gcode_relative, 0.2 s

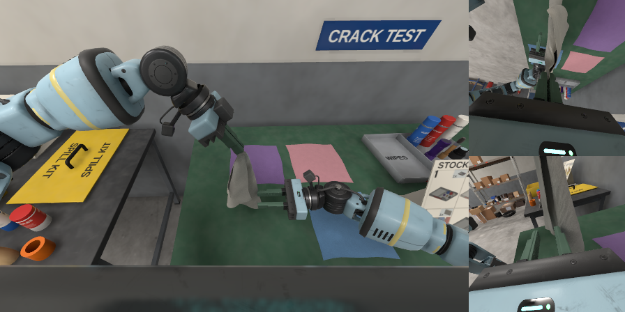R 377 -82 164, 7 98 -17, 100 -7 1, 29. L 399 -8 361, -3 -59 -81, 100 -6 0, 3. Base. Head 0 46. Camera 97 0 641, 70 0 -72, 0 -100 0

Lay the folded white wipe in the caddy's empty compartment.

T1 G91 G1 X0.6 Y6.4 Z-1.1
T2 G91 G1 X0.0 Y0.0 Z0.0 A0.0 B0.0 C0.0 S0.0
